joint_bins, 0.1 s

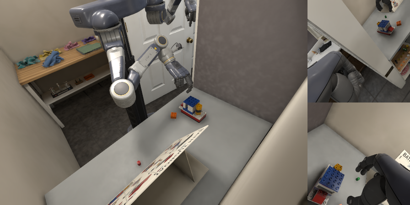R joints 41 65 -90 128 23 -111 87, 422 -150 193, 12 -7 -99, 94 -32 14, 58, tips 15 10 125, 23 83 126, 6 84 125, -10 40 66, -22 39 60. L joints 99 77 -42 123 116 -100 -10, 282 302 348, 1 0 -100, -77 64 0, 0, tips 21 -44 80, 17 -48 125, 6 -43 75, -10 -41 66, -23 -38 59. Torso joints 655. Base. Camera 649 -700 651, -45 58 -67, 85 51 -13

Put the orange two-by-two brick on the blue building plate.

151 128 118 135 129 152 114 128 128 139 127 127 127 128 128 128 127 128 128 127 128 128 128 128 129 129 127 129 128 128 0 128 128 128 128 128 128 128 128 128 128 128 128 128 128 128 127 128 128 128
